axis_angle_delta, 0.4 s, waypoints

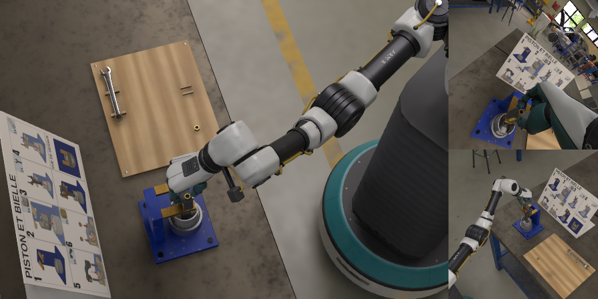R 729 -324 231, 0 0 -100, 81 -59 0, 8, tips 10 30 124, 21 61 125, 7 45 67, -10 41 60, -21 41 54. Base. Camera 1172 132 1751, -34 -28 -90, -67 74 3

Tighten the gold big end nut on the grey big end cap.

position: 0.0 0.0 0.0; gripper: 0.0; thumb: -0.1 1.3 -0.1; index: 0.2 -1.3 -0.2; middle: 0.0 0.0 0.1; ring: 0.0 0.0 0.2; little: 0.0 0.0 0.1
base: 0.0 0.0 0.0
